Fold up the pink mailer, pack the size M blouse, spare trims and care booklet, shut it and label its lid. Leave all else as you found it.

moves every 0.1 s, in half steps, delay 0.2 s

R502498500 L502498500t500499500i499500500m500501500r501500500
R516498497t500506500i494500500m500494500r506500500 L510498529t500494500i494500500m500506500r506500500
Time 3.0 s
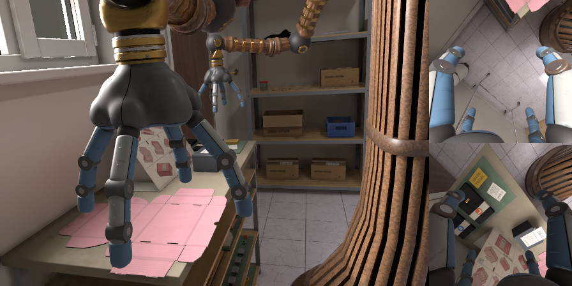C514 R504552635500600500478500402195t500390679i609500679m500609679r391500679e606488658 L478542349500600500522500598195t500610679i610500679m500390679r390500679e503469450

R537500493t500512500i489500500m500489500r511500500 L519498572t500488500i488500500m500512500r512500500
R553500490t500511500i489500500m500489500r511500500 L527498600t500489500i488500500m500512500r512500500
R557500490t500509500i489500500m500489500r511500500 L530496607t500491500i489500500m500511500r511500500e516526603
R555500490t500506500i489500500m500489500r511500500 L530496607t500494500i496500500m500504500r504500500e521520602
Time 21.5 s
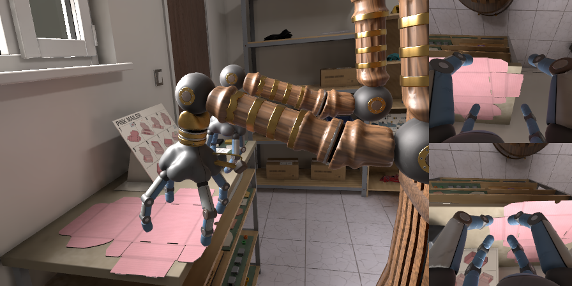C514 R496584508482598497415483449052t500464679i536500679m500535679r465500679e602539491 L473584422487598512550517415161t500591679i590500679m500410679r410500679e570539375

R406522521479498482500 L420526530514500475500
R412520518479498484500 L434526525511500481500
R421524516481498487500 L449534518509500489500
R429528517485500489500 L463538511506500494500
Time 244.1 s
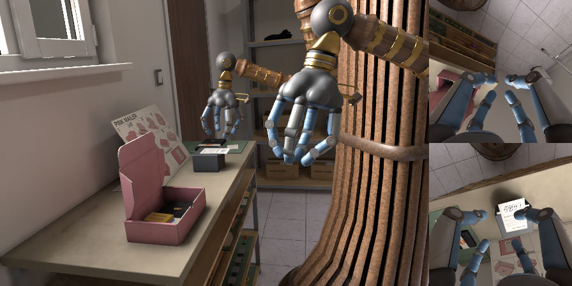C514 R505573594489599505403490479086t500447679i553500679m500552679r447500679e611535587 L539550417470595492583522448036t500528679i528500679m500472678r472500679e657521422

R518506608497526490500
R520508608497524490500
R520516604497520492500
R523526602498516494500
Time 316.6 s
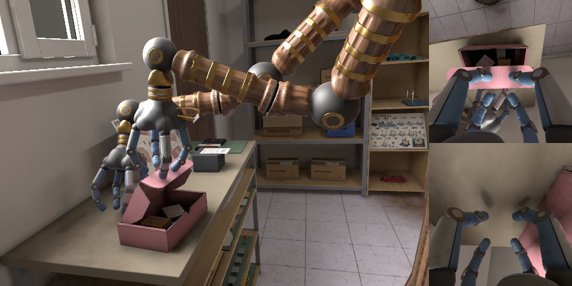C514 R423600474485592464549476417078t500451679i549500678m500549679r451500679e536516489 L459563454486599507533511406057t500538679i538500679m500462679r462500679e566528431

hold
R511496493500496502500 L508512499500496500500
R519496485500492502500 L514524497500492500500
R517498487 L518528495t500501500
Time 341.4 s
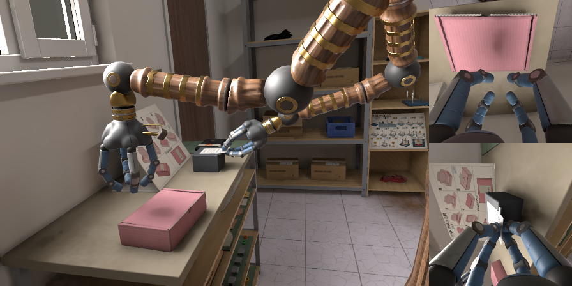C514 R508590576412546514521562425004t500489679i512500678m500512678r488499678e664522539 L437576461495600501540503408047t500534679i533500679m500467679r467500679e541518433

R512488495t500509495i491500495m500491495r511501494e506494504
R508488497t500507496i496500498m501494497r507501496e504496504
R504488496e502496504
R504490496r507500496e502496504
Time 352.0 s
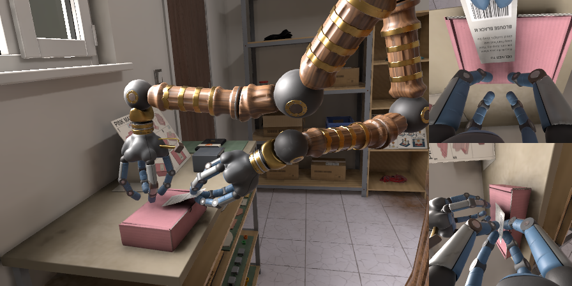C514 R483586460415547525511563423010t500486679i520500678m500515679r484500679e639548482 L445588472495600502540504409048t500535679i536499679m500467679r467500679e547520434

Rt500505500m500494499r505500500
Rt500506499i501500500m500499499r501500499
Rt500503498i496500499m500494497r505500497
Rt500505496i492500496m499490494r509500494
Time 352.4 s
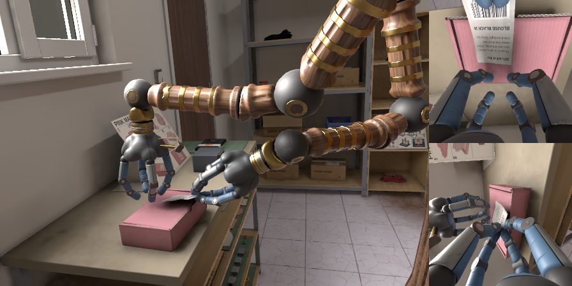C514 R483586460415547525511563423002t500490680i521500678m500512680r487500680e639548482 L445588472495600502540504409047t500534679i534500679m500467679r467500679e547520434

Rt500505496i491500496r510499495
Ri495500498
Rt500504498i499499500m499492496r507500497
hold
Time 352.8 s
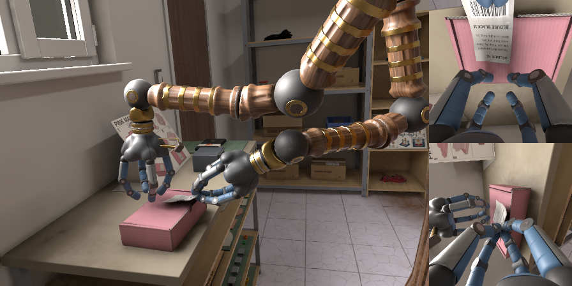C514 R483586460415547525511563423000t500491679i516501676m501510679r488500679e639548482 L445588472495600502540504409047t500534679i534500679m500467679r467500679e547520434

hold
Rm498493496
Rm498492496 L502496498
Rt500505497i498500499
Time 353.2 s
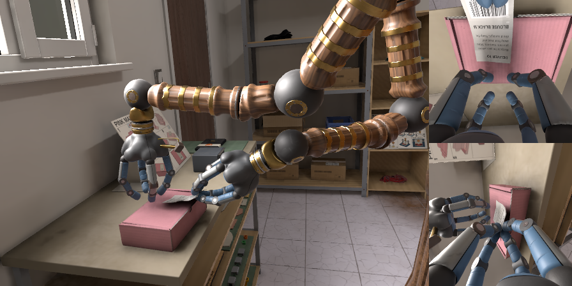C514 R483586460415547525511563423000t500490679i516501677m501510679r488500679e639548482 L445588472495600502540504409047t500534679i534500679m500467679r467500679e547520434

Rr508500496
hold
Rm497492495
R502496498t500506497i497500499m497491495r509500495 L500496496
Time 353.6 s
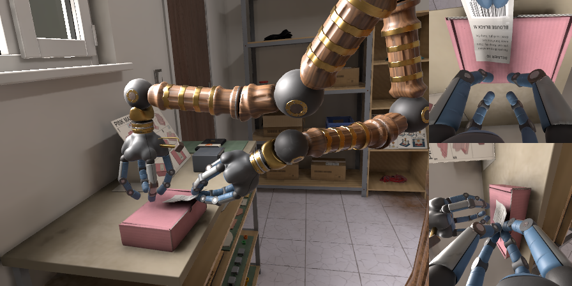C514 R483586460415547525511563423000t500490679i516501677m501510679r488500679e639548482 L445587472495600502540504409047t500534679i534500679m500467679r467500679e547520434

R498486500t500507496i496500498m497490494r510500494 L497484490
R494474500 L491472481
R490466501m497490494 L488468479
R486464501 L488466479
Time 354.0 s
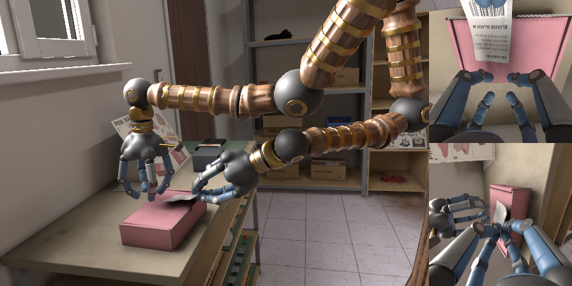C514 R483584461415547526511563423000t500490679i516501677m501509679r488500679e639548482 L445585471495600502540504409047t500534679i534500679m500467679r467500679e546520434

R480468501 L488466479
R472470502 L490470479
R466480503r511501494 L493480485
R462488503
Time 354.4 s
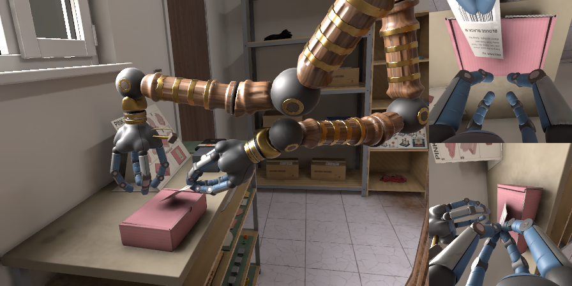C514 R479577461415547525511563423000t500490679i516501677m501509679r488500679e635549482 L441578467495600502540504409047t500534679i534500679m500467679r467500679e544519434

R460492503t500507496m497489494 L502498498
R474494502r512501494
hold
R502498498i496499498m496489493r512501493
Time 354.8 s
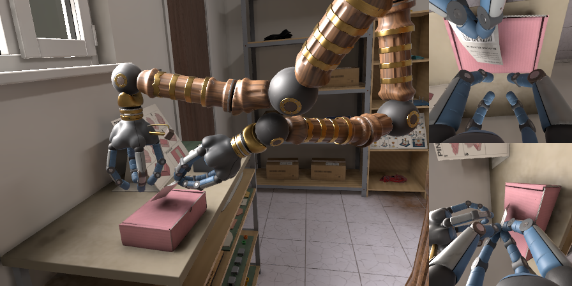C514 R470575462415547526511563423000t500490679i516501677m501509679r488500679e627550481 L441577466495600502540504409047t500534679i534500679m500467679r467500679e544519434

Rt500508496r513501493
hold
L500498500
R496500496m496488493r513501492 L489498511
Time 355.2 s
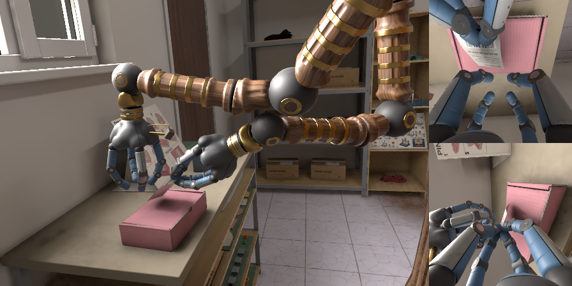C514 R470575462415547526511563423000t500491679i516501677m501509679r488500679e627550481 L441577466495600502540504409047t500534679i534500679m500467679r467500679e544519434

R492502493500498500500r514501492 L482500523500498498500
R490506495t500508495 L490502523
R492508499 L503504518
R500512500 L505502510500500502500
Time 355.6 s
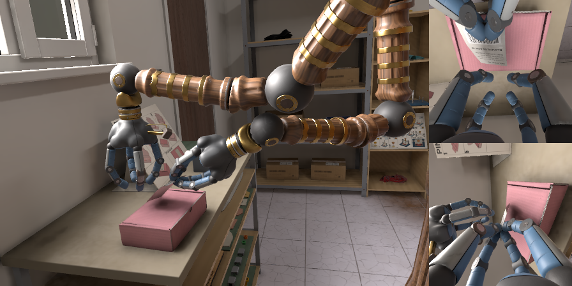C514 R469575462415547525512563423000t500491679i516501677m501509679r488500679e626550480 L438577469496600502541503409047t500534679i534500679m500467679r467500679e540516436

R506518498i496500498 L506500502
R508520497r514501491 L510506499e506500504
R508518495 L514514497
R510520495m495488493 L516518499
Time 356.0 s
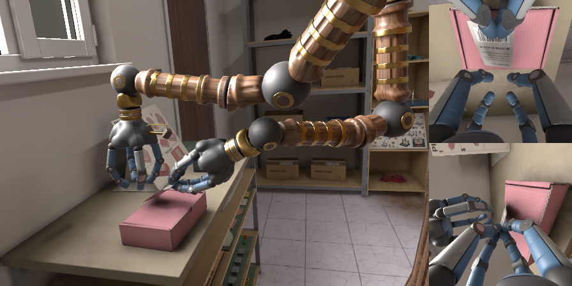C514 R468579462415547525512563423000t500491678i516501677m501509679r488500679e626550481 L439578471495600502541503409047t500534679i534500679m500467679r467500679e542516436

R512522495 L518518499
R513520493 L520518499
R510518495r515501491 L518518497
R510518495 L516518499
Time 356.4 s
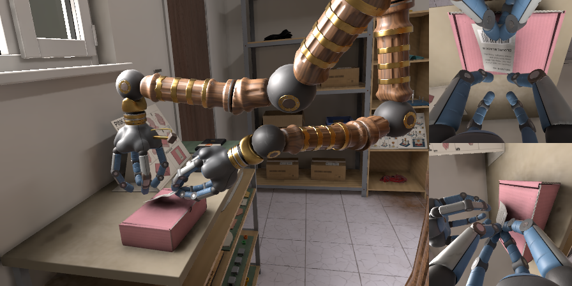C514 R470584461415547525512563423000t500491678i516501677m500509679r488501678e628550481 L443582471495600502541503409047t500534679i534500679m500467679r467500679e545519435

R508516497 L516516501
R504508496r515502491 L512510499
hold
hold
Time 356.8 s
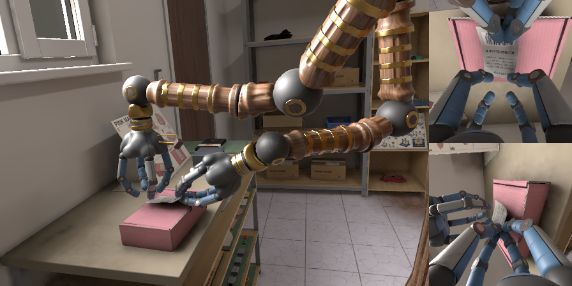C514 R472587461415547525512563423000t500491678i516501677m500509679r488501678e629550481 L446586472495600502541503409047t500534679i534500679m500467679r467500679e547521434

Ri497499499
L504498498
R500500502500496500500 L517498493500500498500
R496500506500492500500 L529500488498500496500
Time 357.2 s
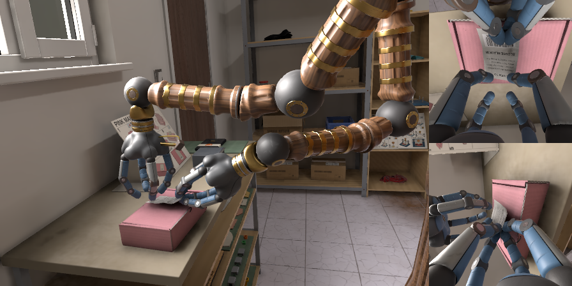C514 R472587460415547525512563423000t500491678i516501677m500509679r488501678e629550481 L446586471495600502541503409047t500534679i534500679m500467679r467500679e547521434

R496498506 L531502486
R496498502r516502491 L529504490
R496498498 L519510491500500498500
Rm495489494 L510514495
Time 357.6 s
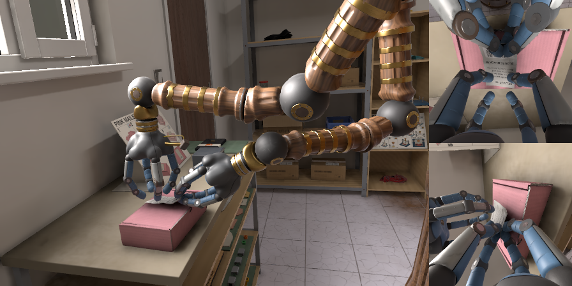C514 R471588462414547522515563423000t500491678i516501677m500509679r488501678e629550481 L452587469497600501541502409047t500534679i534500679m500467679r467500679e552524432

L504516496
L502514498
R502498498i498499499m494488493 L502516498
R502496498500500500500i495499497m494488493r515501491 L502518498500500500500t500501500
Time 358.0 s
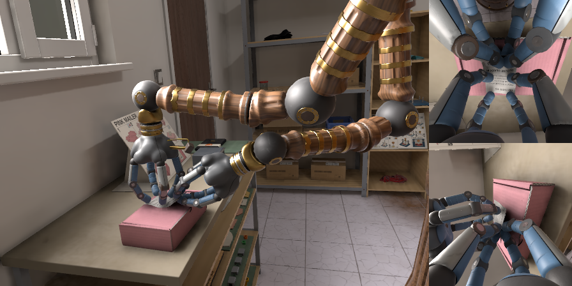C514 R470588461414547522515563423000t500491678i516501677m501510679r488501679e629550481 L453589469498600501541502409047t500533679i534500679m500467679r467500679e552525431

Le498496504
hold
Li499500500
Lt500502501
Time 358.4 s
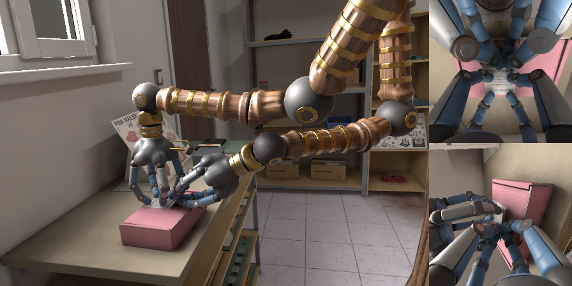C514 R470588462415548522515562423000t500491678i515501677m502511680r489501679e628550481 L453590469499600500541501409047t500533678i534500679m500467679r467500679e552524432

Ri493499496
hold
Lr499500501
hold
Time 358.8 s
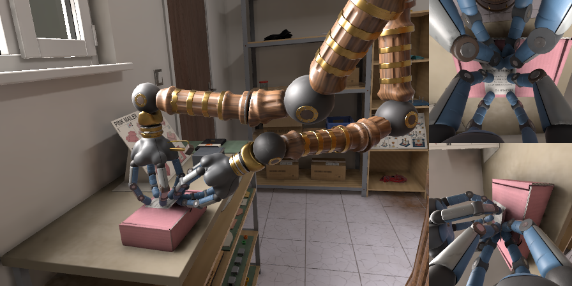C514 R470588462415548522515562423000t500491678i515501676m502511680r489501679e628550481 L453590469499600500541501409047t500533678i534500679m500467679r467500679e552524432

Lt500502502
hold
Rt500506497i495499497m496490495r511501494
Rt500502499i498500499m498497498r504500498 Lt500503502
Rt500499500i501500500m500501500r499500500
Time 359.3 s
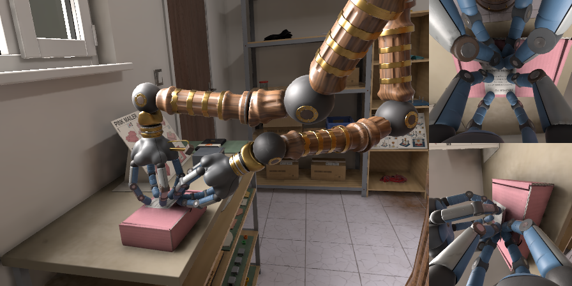C514 R470588462415548522515562423001t500491678i515501676m502511680r489501679e628550481 L453590469499600500541500409047t500533679i534500679m500467679r467500679e552524432

Rt500499500i501500500m500501500r499500500 Lr498500501
Rt500498500i502499500m499500499r498500500
Rt500497500i502498500m499500499r498500500
Rt500496500i504498500m499502498r496500500 Li501500500m499498501
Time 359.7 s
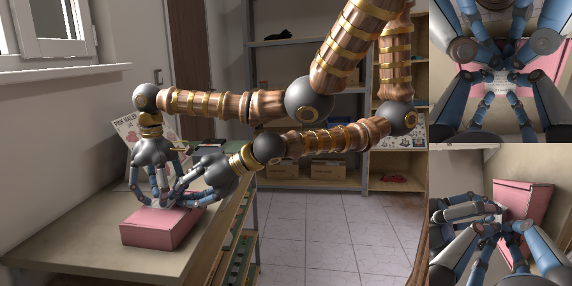C514 R470588462415547522515562423006t500490679i517502677m503516681r486502679e628550481 L453591469498600500541501409047t500534679i533500679m500467678r467501679e552524432

Ri505498500m498501498 Lr498498501
Rm498501498 Lr497498501
Ri503498500m497500498r499500500 Lt500503500
Lm499497501
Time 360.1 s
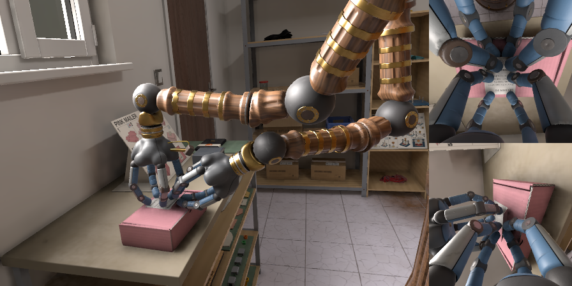C514 R470587461414547522515563423012t500486679i521501677m502517680r483502679e629550481 L453591469498600500541501409047t500534679i534500679m500467678r467501679e552524432

Ri500500499m500500501
Ri499501500
hold
Lt500501501r497498502
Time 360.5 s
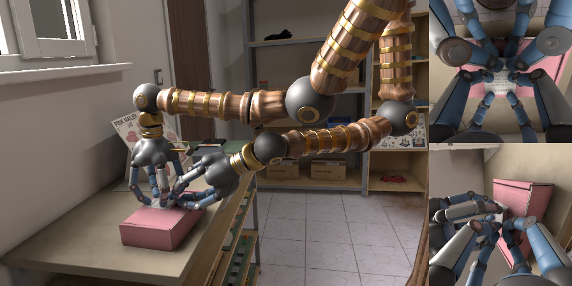C514 R471587461415547522515563423013t500486679i522500676m501518680r483502679e629550481 L453591469498600501541502409048t500535679i534500679m500467678r467500678e552524431

R502500498
R506500496 Lm499496502
R512498495 Lt500501501
R519498493
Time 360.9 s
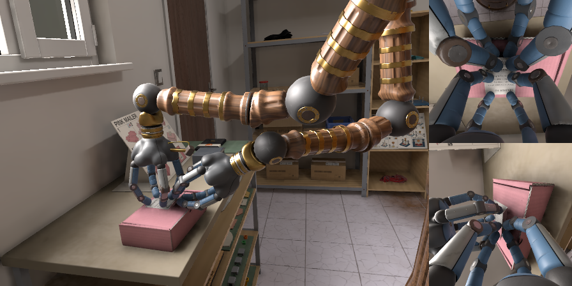C514 R471588461415547522515563423012t500486679i521500676m501517680r483502679e629550481 L453591469498600501541501409048t500534679i534500679m500467678r467500679e552524431

R519498493
R510498495t500498500m500501500 Lr496498502
Rt500497500i501500501m499501499r499499500 Lt500501500
Ri501499502 Lm499496502
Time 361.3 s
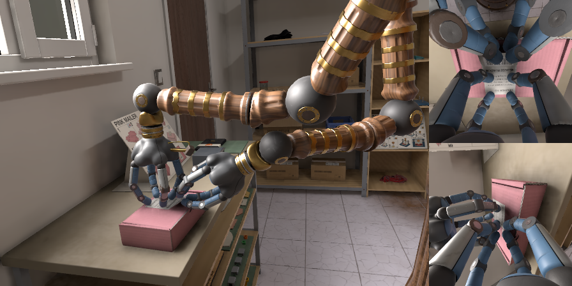C514 R474587460414547522515562423013t500485679i521501676m501518680r483502679e632549481 L453591469498600500541501409048t500534679i534500679m500467679r467500679e552524431

Ri500499502m499500499
R504498498i498499501r500499500
R516498497i496500501 Lt500500501
R531496494
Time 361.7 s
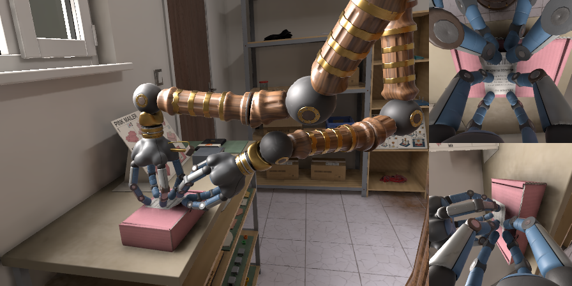C514 R474587460415547522515562423015t500483679i521500678m500518679r482501679e632549481 L453591469497600501541502409048t500534679i534500679m500467679r467500679e552525431

R540492497 Lm498495502
R546486503
R550476528499500492500 Lr495498502
R552464552497500484500 L502508498t500501500
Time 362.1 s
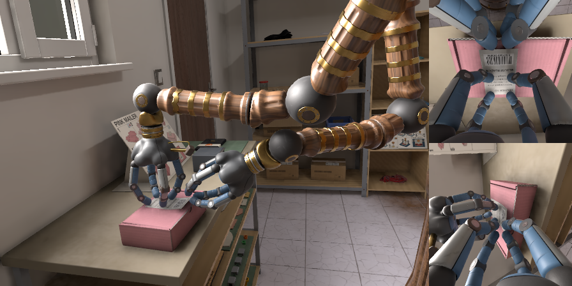C514 R482586460415547522515562423015t500483679i518500679m500518679r482500679e639548482 L453591469498600500541501409048t500534679i534500679m500467679r467500679e552524431

R545458566495500482500 L502494498
R535458573495500484500 L506480496
R524456578495500484500 L515472493t500499499m500499500r499500500
R518456580497502482500 L527476488m501503499r503502499
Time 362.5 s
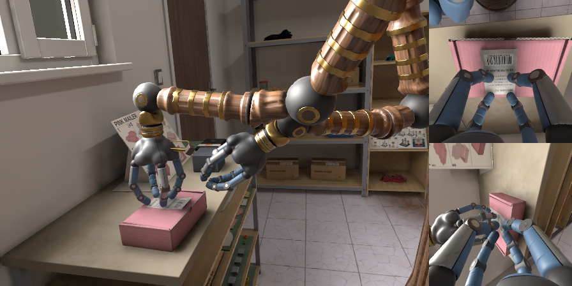C514 R492578473421558519523557421015t500483679i518500679m500518679r482500679e649546485 L454589469498600501541501409052t500535679i534500679m498463680r463498681e553525431

R514456579497502482500 L539488483r504502498
R512458581495500482500 L545500483m501503499
R512458583495500482500 L537510485
R510460577497502484500 L525514488
